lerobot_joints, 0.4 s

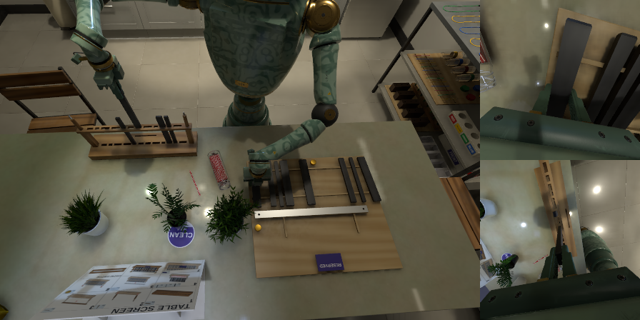R joints 107 64 -99 103 130 -109 -40, 454 -357 358, 2 0 -100, -92 -39 -1, 9. L joints 49 26 -72 72 79 -88 -87, 470 185 24, -1 1 -100, -39 92 1, 33. Torso joints 400. Base. Camera 899 243 1013, -46 -14 -88, -34 94 2
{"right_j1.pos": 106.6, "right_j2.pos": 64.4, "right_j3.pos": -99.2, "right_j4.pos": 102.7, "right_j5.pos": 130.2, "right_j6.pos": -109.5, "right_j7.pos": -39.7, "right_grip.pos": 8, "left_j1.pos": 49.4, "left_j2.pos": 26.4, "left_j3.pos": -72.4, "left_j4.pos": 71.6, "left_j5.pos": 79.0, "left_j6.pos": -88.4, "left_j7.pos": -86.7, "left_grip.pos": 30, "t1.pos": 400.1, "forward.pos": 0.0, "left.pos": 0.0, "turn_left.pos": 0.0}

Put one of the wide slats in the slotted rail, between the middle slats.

{"right_j1.pos": 105.9, "right_j2.pos": 64.4, "right_j3.pos": -99.2, "right_j4.pos": 102.8, "right_j5.pos": 129.4, "right_j6.pos": -108.7, "right_j7.pos": -40.0, "right_grip.pos": 0, "left_j1.pos": 49.7, "left_j2.pos": 26.8, "left_j3.pos": -72.3, "left_j4.pos": 72.4, "left_j5.pos": 79.5, "left_j6.pos": -89.2, "left_j7.pos": -86.1, "left_grip.pos": 0, "t1.pos": 400.1, "forward.pos": 0.1, "left.pos": -0.2, "turn_left.pos": 0.0}
